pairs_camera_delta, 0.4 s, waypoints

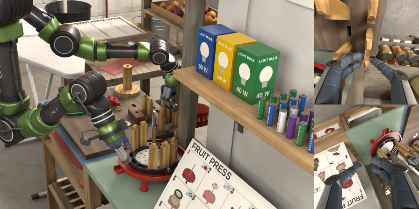R -88 137 1351, 30 58 76, -29 -70 65, 22, tips 0 -20 145, 12 19 147, -12 19 146. L 74 8 1877, 2 95 30, 87 -17 47, 21, tips 0 20 145, 12 -19 146, -12 -19 146. Base. Camera 1773, 3 -89 -46

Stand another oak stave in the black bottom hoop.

R: position x=+0 y=+0 z=-1 rotation rx=-0.1 ry=-0.5 rz=-0.3 grip=-1 thumb thumb_x=+0 thumb_y=+0 thumb_z=+0 index index_x=+0 index_y=+0 index_z=+0 middle middle_x=+0 middle_y=-1 middle_z=+0 | L: position x=+0 y=+15 z=+7 rotation rx=+0.0 ry=+0.0 rz=-0.2 grip=-1 thumb thumb_x=+0 thumb_y=-1 thumb_z=+0 index index_x=+0 index_y=+2 index_z=+0 middle middle_x=+0 middle_y=+1 middle_z=+0 | base forward=+0 left=+0 turn_left=+0.0
